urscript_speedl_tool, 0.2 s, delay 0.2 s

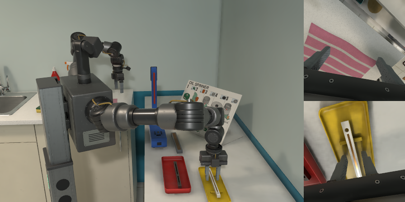R 250 743 1108, 0 100 0, 100 0 2, 34. L -237 583 1945, 0 100 0, 41 0 -91, 110. Camera 1618, -1 33 94, 100 2 0

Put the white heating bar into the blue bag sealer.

speedl(in_tool([0.000, 0.000, 0.000, 0.00, 0.00, 0.00]), a=5) # right
rq_move(255) # right
speedl(in_tool([0.000, 0.000, 0.000, 0.00, 0.00, 0.00]), a=5) # left
rq_move(0) # left
